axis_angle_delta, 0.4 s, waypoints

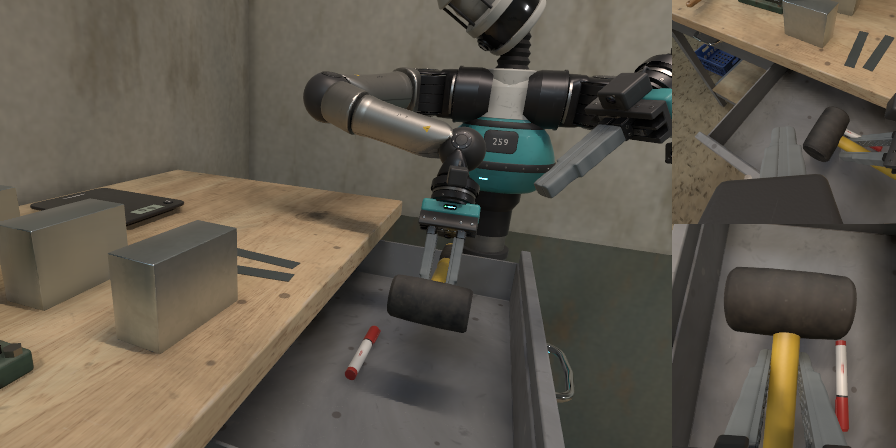R 482 -57 877, 54 0 -84, -1 -100 0, 23. L 549 52 1064, 45 -61 -65, -80 -59 0, 0. Camera 1055 -11 1151, -90 -31 -30, -34 94 6

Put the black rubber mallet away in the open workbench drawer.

right position: 0.0 0.7 -7.7; rotation: -0.54 0.35 0.77 0.3; gripper: 0.0
left position: 0.0 0.0 0.0; rotation: -0.85 -0.22 -0.49 0.1
